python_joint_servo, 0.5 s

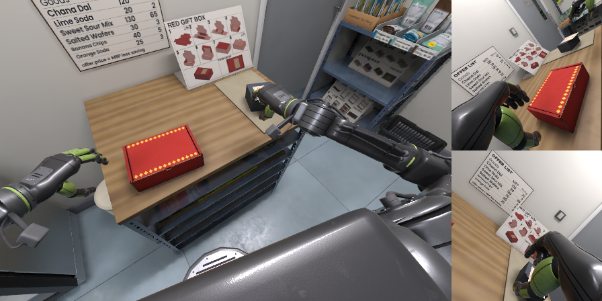R joints 8 66 -18 128 16 -41 51, 500 -282 1027, 56 7 -82, 81 17 57, 32, tips 15 11 124, 15 73 125, 6 43 74, -10 40 66, -21 39 59. L joints 6 81 -20 135 48 -27 28, 412 215 1015, 34 -24 -91, -74 52 -42, 59, tips 15 -10 124, 21 -84 125, 4 -84 125, -12 -84 121, -28 -86 109. Torso joints 471. Base. Head -20 54. Camera 90 -25 1430, 55 -20 -81, -34 -94 0
right.servo_j([0.137, 1.158, -0.310, 2.229, 0.271, -0.708, 0.894])
right.gripper.move(0.032)
right.move_thumb(0.015, 0.011, 0.124)
right.move_index(0.015, 0.073, 0.125)
right.move_middle(0.006, 0.043, 0.074)
right.move_ring(-0.010, 0.040, 0.066)
right.move_little(-0.021, 0.039, 0.059)
left.servo_j([0.096, 1.414, -0.356, 2.356, 0.844, -0.472, 0.492])
left.gripper.move(0.059)
left.move_thumb(0.015, -0.010, 0.124)
left.move_index(0.021, -0.084, 0.125)
left.move_middle(0.004, -0.084, 0.125)
left.move_ring(-0.012, -0.084, 0.121)
left.move_little(-0.028, -0.086, 0.109)
torso.move(0.471)
base.move(0.000, 0.000, 0.000)
head.move(-0.343, 0.942)

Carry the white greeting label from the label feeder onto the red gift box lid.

right.servo_j([0.109, 0.889, -0.235, 2.111, -0.134, -0.855, 1.005])
right.gripper.move(0.011)
right.move_thumb(0.015, 0.026, 0.124)
right.move_index(0.015, 0.063, 0.124)
left.move_middle(0.004, -0.083, 0.125)
